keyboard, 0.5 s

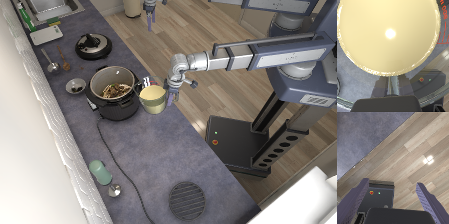R -92 815 1180, 0 100 0, 20 0 98, 80. L 13 813 597, -15 99 0, 9 1 100, 15. Camera 1118, 1 83 55, 100 -1 0

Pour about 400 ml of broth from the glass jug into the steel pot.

L> a46 f2 s17 k1 e19 l4 x15
